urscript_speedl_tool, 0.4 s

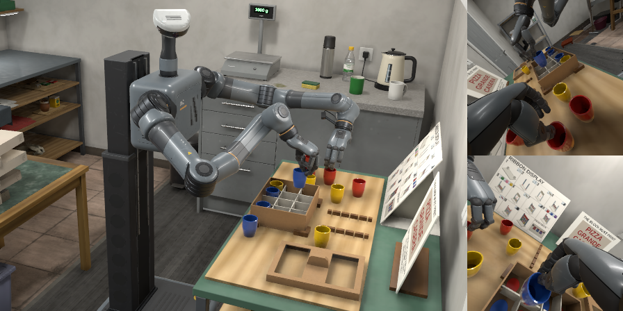R 282 723 1682, 7 100 4, 93 -5 -36, 0, tips 17 39 123, 24 51 125, 6 50 124, -13 42 56. L 402 777 1884, -7 100 -1, 32 3 95, 24, tips 17 -26 123, 25 -67 124, 6 -67 124, -13 -40 66. Base. Camera 878, 2 37 93, 100 -5 0

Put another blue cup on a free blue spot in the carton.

speedl(in_tool([0.061, -0.070, 0.049, 0.01, 0.00, -0.07]), a=5) # right
rq_move(255) # right
set_thumb([0.000, -0.003, 0.002]) # right
set_index([0.000, 0.000, 0.000]) # right
set_middle([0.000, 0.003, 0.002]) # right
set_ring([0.000, 0.000, 0.000]) # right
speedl(in_tool([0.000, 0.000, 0.000, 0.00, 0.00, 0.00]), a=5) # left
rq_move(190) # left
set_thumb([0.000, 0.000, 0.000]) # left
set_index([0.000, 0.000, 0.000]) # left
set_middle([0.000, 0.000, 0.000]) # left
set_ring([0.000, 0.000, 0.000]) # left
set_base([0.000, 0.000, 0.000])
